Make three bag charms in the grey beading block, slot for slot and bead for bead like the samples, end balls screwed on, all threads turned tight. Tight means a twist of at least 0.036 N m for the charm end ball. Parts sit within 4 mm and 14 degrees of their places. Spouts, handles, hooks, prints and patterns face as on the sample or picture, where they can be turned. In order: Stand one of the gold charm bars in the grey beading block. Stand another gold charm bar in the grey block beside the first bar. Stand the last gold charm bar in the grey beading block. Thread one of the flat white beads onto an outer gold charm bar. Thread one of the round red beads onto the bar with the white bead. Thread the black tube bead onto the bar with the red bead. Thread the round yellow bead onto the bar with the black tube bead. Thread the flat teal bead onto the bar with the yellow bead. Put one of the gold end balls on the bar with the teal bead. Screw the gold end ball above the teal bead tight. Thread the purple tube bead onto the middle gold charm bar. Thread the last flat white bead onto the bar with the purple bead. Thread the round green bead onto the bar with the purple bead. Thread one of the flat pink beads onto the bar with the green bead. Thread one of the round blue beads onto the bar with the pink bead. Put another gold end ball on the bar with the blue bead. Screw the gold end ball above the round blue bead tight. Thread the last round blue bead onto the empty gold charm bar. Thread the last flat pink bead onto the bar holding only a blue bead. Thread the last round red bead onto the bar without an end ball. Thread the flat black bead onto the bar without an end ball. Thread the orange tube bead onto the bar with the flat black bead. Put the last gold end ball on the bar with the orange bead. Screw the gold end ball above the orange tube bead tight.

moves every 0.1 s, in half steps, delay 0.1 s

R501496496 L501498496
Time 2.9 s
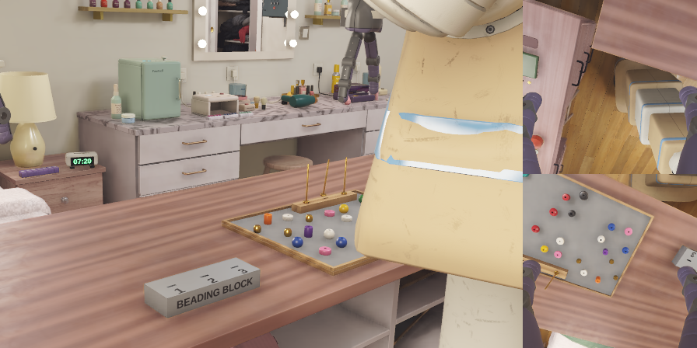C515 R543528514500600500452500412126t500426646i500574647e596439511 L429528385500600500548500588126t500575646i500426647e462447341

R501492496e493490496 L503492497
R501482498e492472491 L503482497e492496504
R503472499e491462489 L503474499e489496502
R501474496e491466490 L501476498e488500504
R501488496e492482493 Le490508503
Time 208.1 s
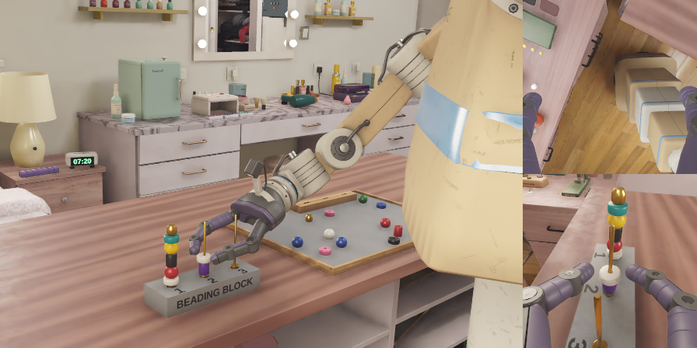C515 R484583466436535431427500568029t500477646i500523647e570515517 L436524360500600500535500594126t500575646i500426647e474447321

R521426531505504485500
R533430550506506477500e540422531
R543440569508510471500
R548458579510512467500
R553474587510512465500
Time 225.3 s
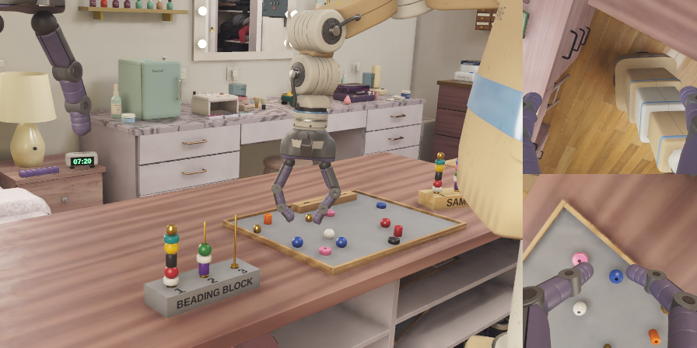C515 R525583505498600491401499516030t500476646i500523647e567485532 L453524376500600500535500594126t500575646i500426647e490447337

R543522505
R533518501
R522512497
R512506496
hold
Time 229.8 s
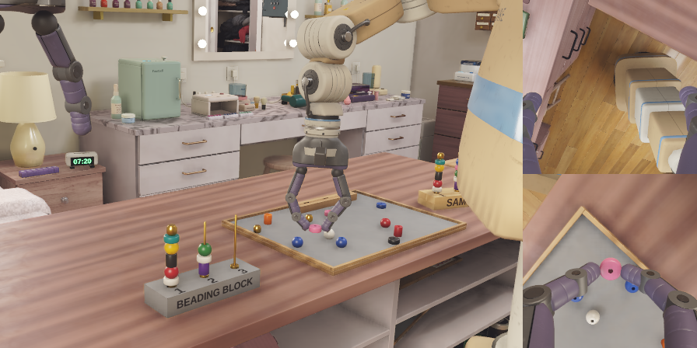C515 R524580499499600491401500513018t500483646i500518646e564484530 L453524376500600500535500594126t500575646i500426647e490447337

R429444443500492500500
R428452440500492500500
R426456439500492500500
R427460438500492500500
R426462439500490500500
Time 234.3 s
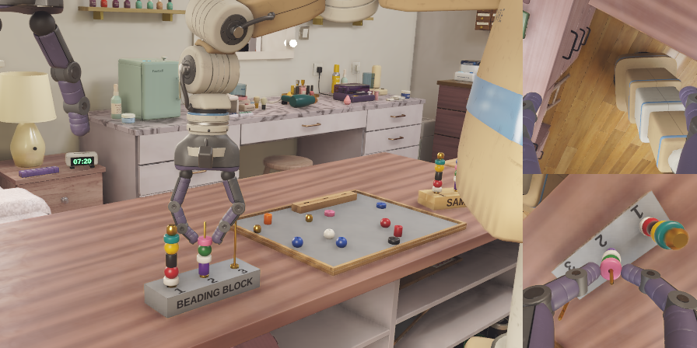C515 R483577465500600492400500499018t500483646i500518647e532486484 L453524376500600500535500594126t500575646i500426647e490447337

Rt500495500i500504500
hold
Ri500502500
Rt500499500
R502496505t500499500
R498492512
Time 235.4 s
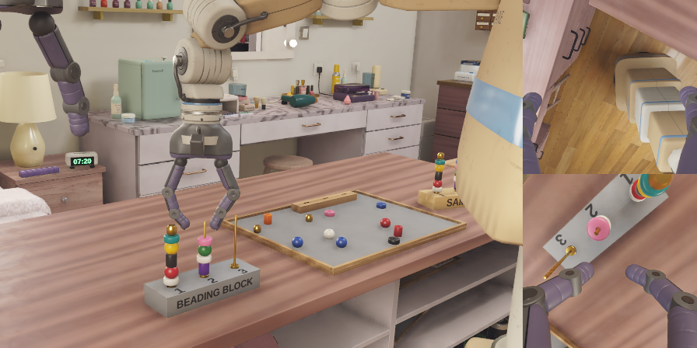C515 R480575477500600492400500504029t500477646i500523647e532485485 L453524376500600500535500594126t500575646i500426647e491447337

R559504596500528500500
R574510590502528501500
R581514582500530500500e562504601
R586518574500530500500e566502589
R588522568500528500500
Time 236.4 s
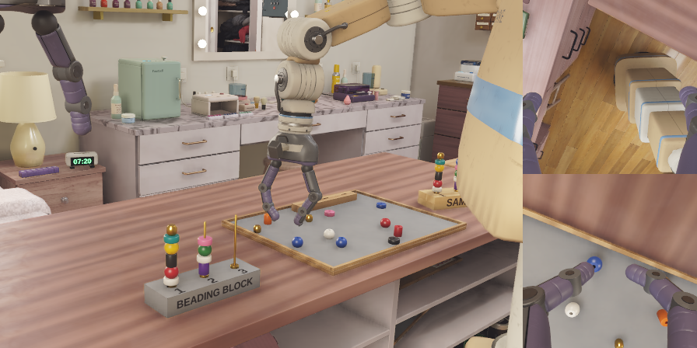C515 R516585513495600493412499548029t500477646i500523647e564488530 L453524376500600500535500594126t500575646i500426647e490447337

R526512499
R514506497
hold
hold
hold
R503496499500502500500
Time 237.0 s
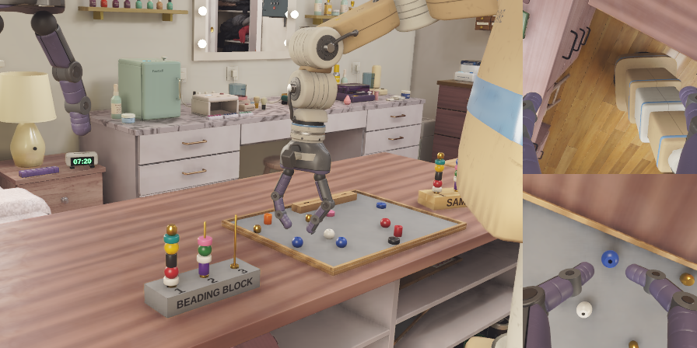C515 R521588513496600493412500548029t500477646i500523647e568490532 L453524376500600500535500594126t500575646i500426647e490447337

R503498499
R503502499
R501506498
R501514498
R503520497
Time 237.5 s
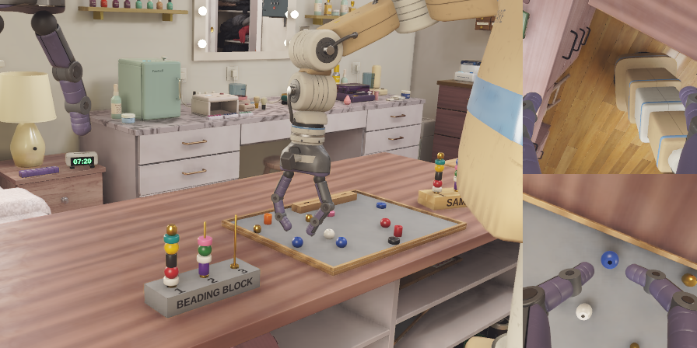C515 R520590513496600493413500549029t500477646i500523647e568491532 L453524376500600500535500594126t500575646i500426647e490447337

R503520497
R503516499500500500500
R503510499
R501506498
hold
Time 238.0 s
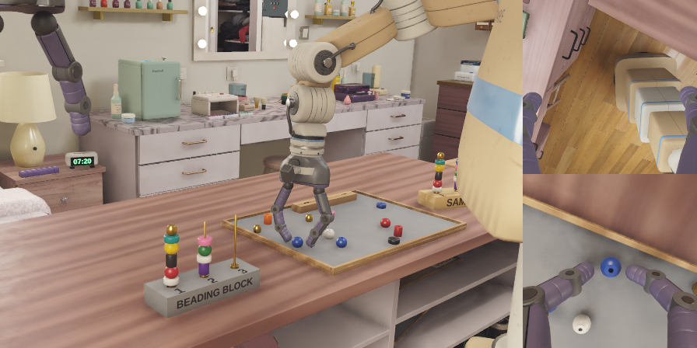C515 R521595513496600493413500549029t500477646i500523647e567494531 L453524376500600500535500594126t500575646i500426647e490447337

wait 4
R499496496
hold
hold
hold
Rt500505500i500495500
hold
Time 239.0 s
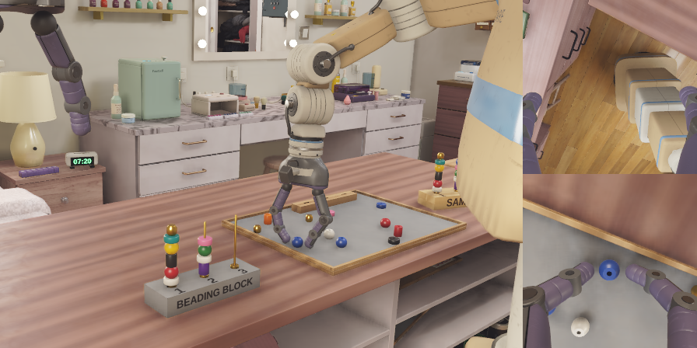C515 R520595513496600493413500549029t500477646i500523647e566494531 L453524376500600500535500594126t500575646i500426647e490447337

Rt500505500i500495500
R501498496t500501500i500499500
Rt500504499i500494498
Rt500501500i500498500
Rt500504499i500494498
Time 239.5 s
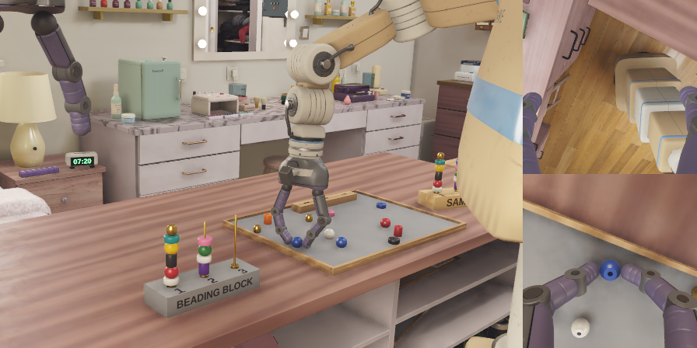C515 R520595513496600493413500549017t500483646i500517646e566494531 L453524376500600500535500594126t500575646i500426647e490447337

Rt500505498i500493497
R503492499i500492497
R503484499t500505498
R498472495i500493498
R492454487500498500500
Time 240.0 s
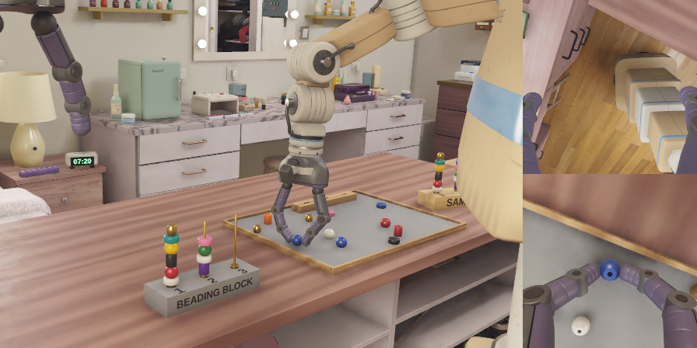C515 R520593513496600493413500549015t500484645i500516646e567493531 L453524376500600500535500594126t500575646i500426647e490447337

R480438472500494500500e478464490
R466432452500488500500e455460477
R453432434501484498500
R444436425501480498500
R437442420500480500500
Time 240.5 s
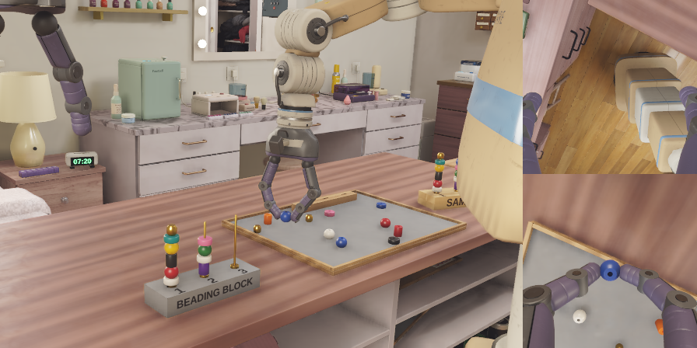C515 R513579504496600492409500542015t500484645i500516646e560485527 L453524376500600500535500594126t500575646i500426647e491448337

R436448418500480500500
R437454416500480500500
R439458416500482500500
R441464421500482500500
R445470427499484502500e452480408
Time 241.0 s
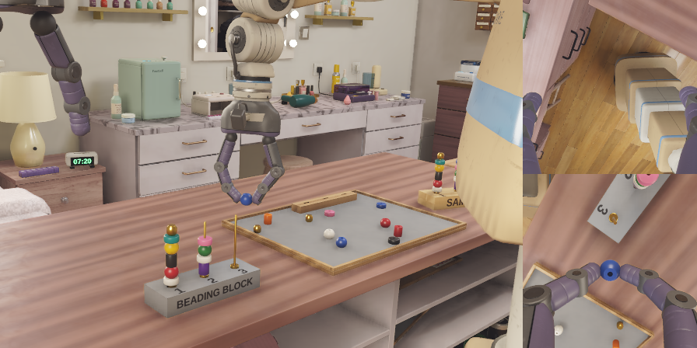C515 R494565480499600492403501523015t500484645i500516646e540478504 L453524376500600500535500594126t500575646i500426647e491447337

R456480439499488502500
R468492454
R476500466
R487506483
R498508495
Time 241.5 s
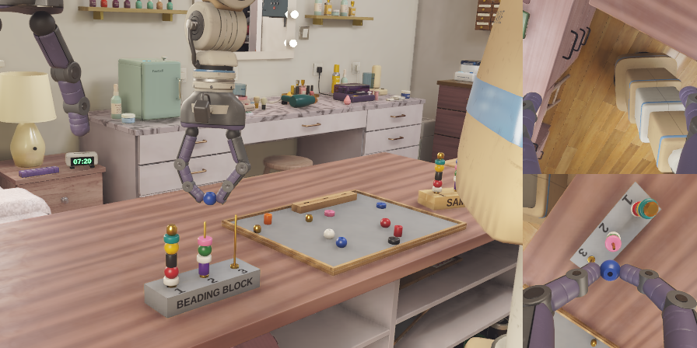C515 R484563467499600492401500516015t500484645i500516646e534477490 L453524376500600500535500594126t500575646i500426647e491447337

R503506499
hold
hold
hold
hold
R508498503
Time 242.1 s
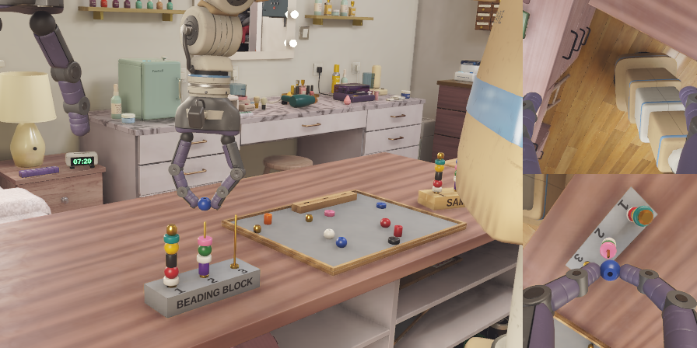C515 R483564466499600492401500516015t500484645i500516646e533478488 L453524376500600500535500594126t500575646i500426647e491447337

R509498503
hold
R506498502
hold
hold
R506500496
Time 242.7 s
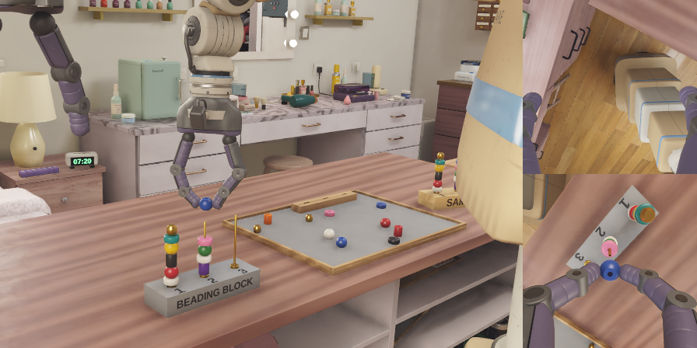C515 R483564467499600491401500516015t500484645i500516646e534478489 L453524376500600500535500594126t500575646i500426647e491447337

R505504493
R503510491
R503512492
R503512497
R506510500
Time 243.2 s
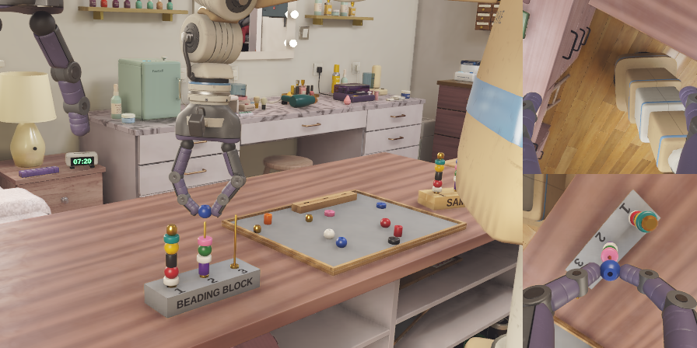C515 R483567465499600492401500516015t500484645i500516646e533479487 L453524376500600500535500594126t500575646i500426647e491447337

R506508500
R504506499
R504510501
R506512502
R506516500
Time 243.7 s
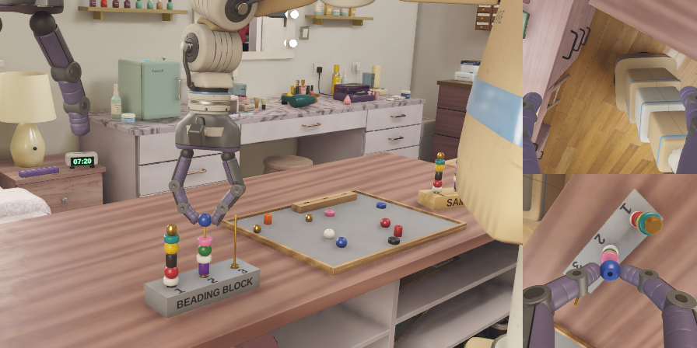C515 R483571465499600492401500516015t500484645i500516646e533482487 L453524376500600500535500594126t500575646i500426647e491447337

R504518499
R504514501
R504508501
R506504502
R506500500
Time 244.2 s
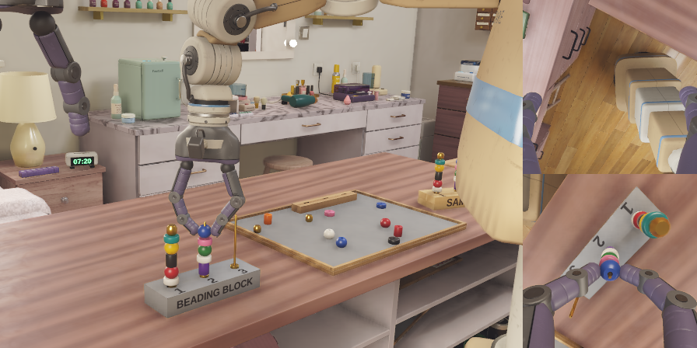C515 R483574465499600491401500516015t500484645i500516646e533484486 L453524376500600500535500594126t500575646i500426647e491447337

hold
hold
Rt500504499i500495499
Rt500501500i500498500
Rt500499500i500501500
Rt500497500i500503500
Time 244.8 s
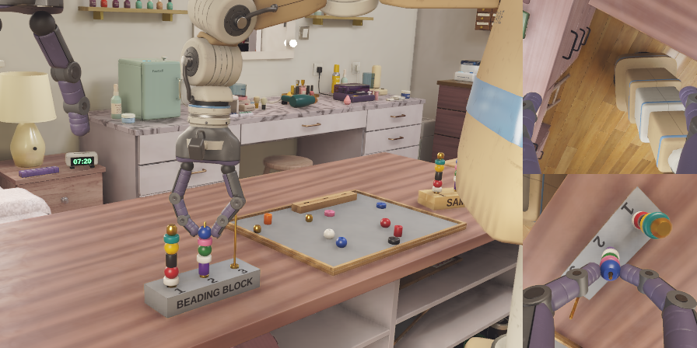C515 R483574465499600492401500516016t500484646i500516646e533485486 L453524376500600500535500594126t500575646i500426647e491447337

Rt500496500i500504500
hold
Rt500497500i500503500
hold
hold
R506488502t500499500i500501500
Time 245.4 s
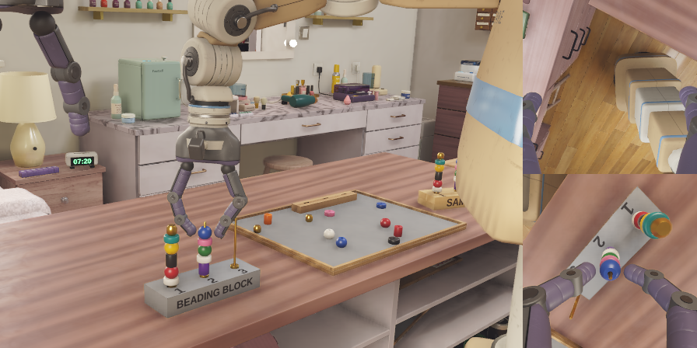C515 R483574465499600492401500516026t500478646i500521646e533485486 L453524376500600500535500594126t500575646i500426647e491447337

R507478505
R514464516500498500500
R521456531500496500500
R535462557502492501500
R546474578502488501500
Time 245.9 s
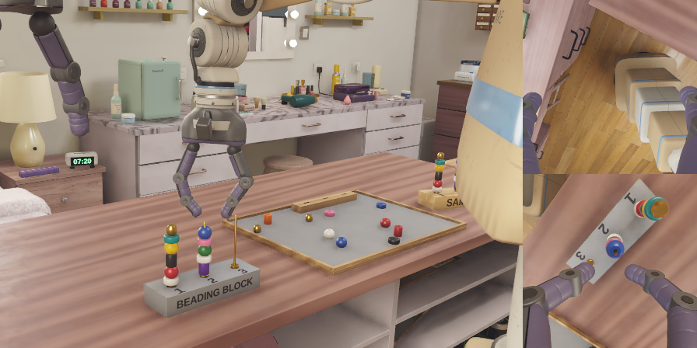C515 R486566471498600492401499513028t500477646i500522647e536479495 L453524376500600500535500594126t500575646i500426647e491447337

R554488592503484499500e538480577
R557498597503482499500e542486572
R557508595503480499500e544496567
R555514594504480501500e548498562
R555518594504480501500
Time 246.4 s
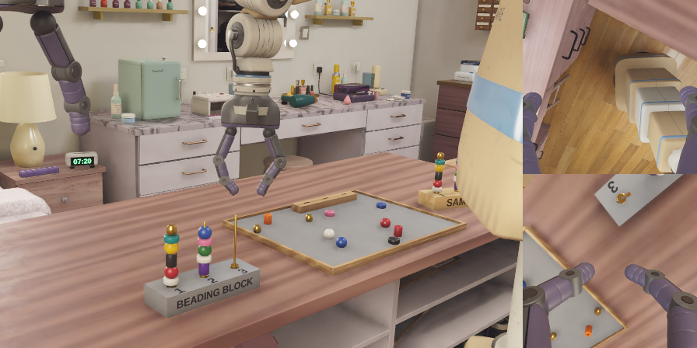C515 R499566494499600494400499498028t500477646i500522647e546476513 L453524376500600500535500594126t500575646i500426647e490447337

R555520594504482499500
R553522594504482499500
R553524594504480499500
R552526591503480499500
R553528594503482499500
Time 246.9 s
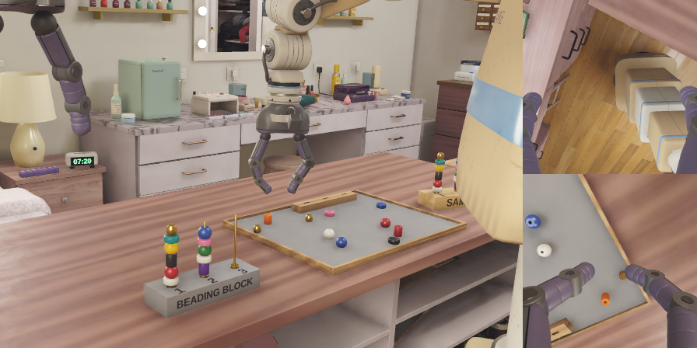C515 R513573519499600497402499480028t500477646i500522647e560477527 L453524376500600500535500594126t500575646i500426647e491447337

R551528589504482499500
R549530583504482499500
R542530572504486501500
R536528560504490501500
R530528547e512532507
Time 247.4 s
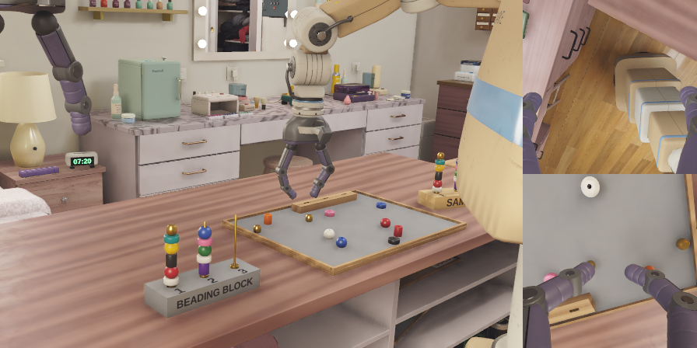C515 R525582542500600499406500466028t500477646i500522647e570481534 L453524376500600500535500594126t500575646i500426647e491447337

R519524530502498501500
R513522517
R505514504
R503504499
hold
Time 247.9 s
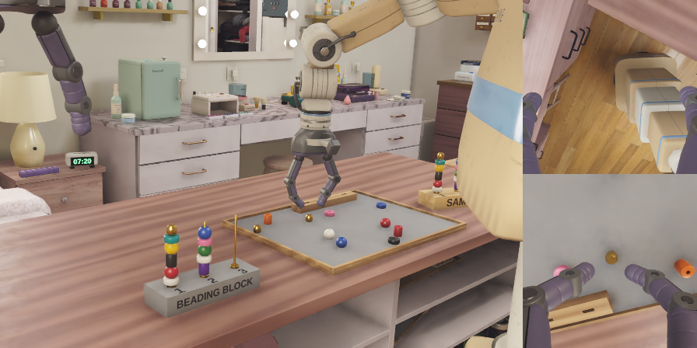C515 R528588549500600500407500464028t500477646i500522647e573487535 L453524376500600500535500594126t500575646i500426647e490447337

hold
R501496496
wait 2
R499496496
R498494493
hold
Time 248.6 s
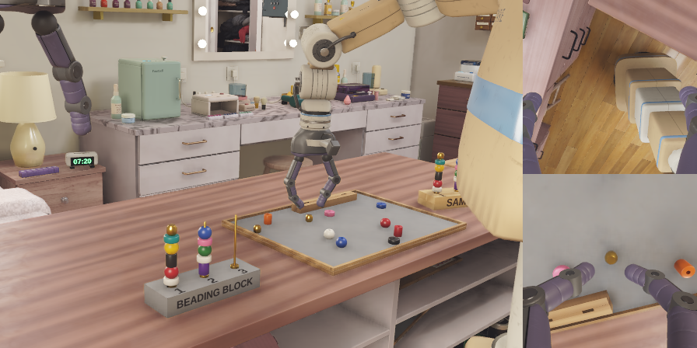C515 R528588548500600500407500464028t500477646i500522647e572487535 L453524376500600500535500594126t500575646i500426647e490447337

hold
hold
R501502496500498500500t500501500i500498499
R501508496500494500500t500504499i500493498
R503514497500492500500t500501500i500498500
R503520497500490500500t500504499i500494499
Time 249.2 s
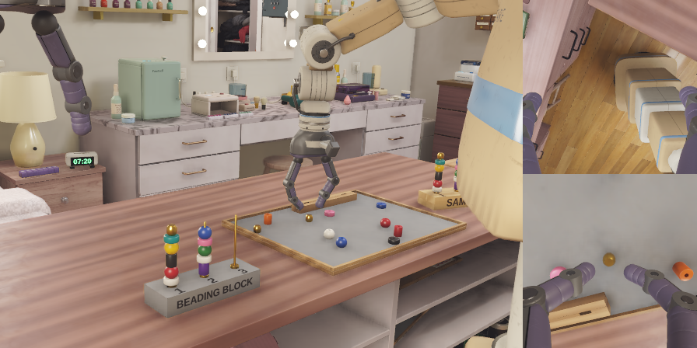C515 R528590548500600500408500462022t500479645i500519645e572488534 L453524376500600500535500594126t500575646i500426647e490447337

R501520496500490500500t500501500i500500501
R501516498500490500500t500500501i500502501
R501510498
R503506497502496501500
hold
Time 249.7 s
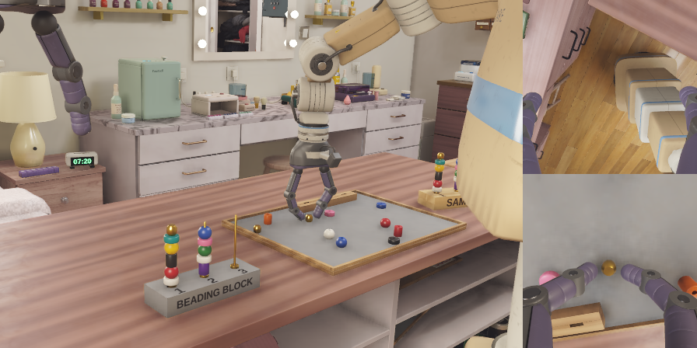C515 R528595548500600500411500455022t500480646i500519646e570491533 L453524376500600500535500594126t500575646i500426647e490447337

hold
R501496498500500500500
hold
hold
Rt500505500i500495500
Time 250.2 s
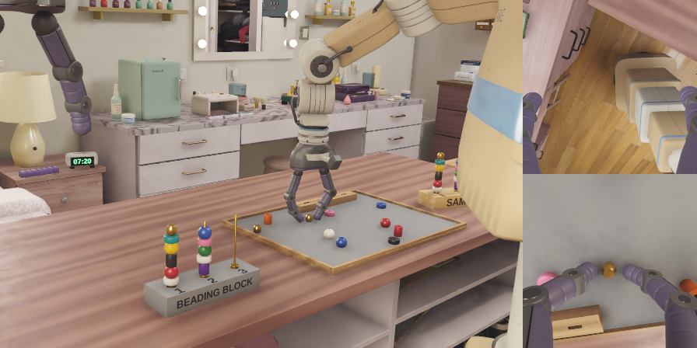C515 R528595548500600500411500454023t500480646i500520647e570491533 L453524376500600500535500594126t500575646i500426647e490447337

hold
R503496497t500506500i500495500
Rt500501500i500499500
Rt500505498i500494498
Rt500506498i500491497
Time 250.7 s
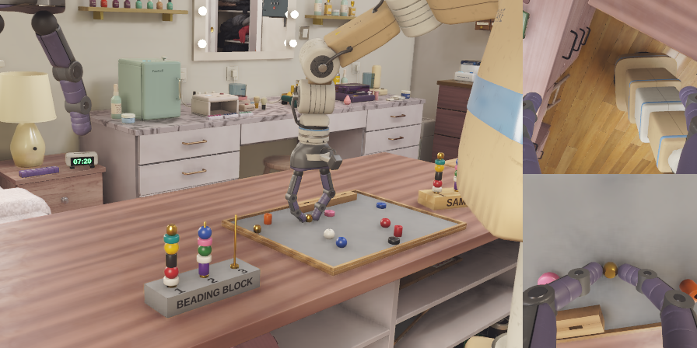C515 R528595548500600500411500454013t500485646i500515647e570491533 L453524376500600500535500594126t500575646i500426647e490447337

R501494496t500506498
R501486496
R500476494
R495462483500498500500
R486448467500490500500
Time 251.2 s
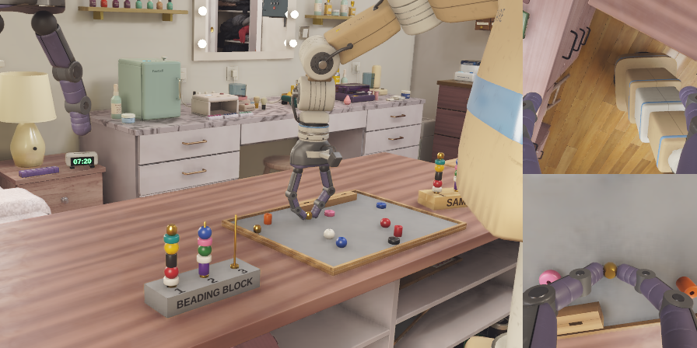C515 R528592547500600500411500454010t500486646i500513646e571489534 L453524376500600500535500594126t500575646i500426647e490447337

R475442446500470500500
R464444428500450500500
R456448414501438498500e453460472
R455454407501430498500
R452458404498428499500
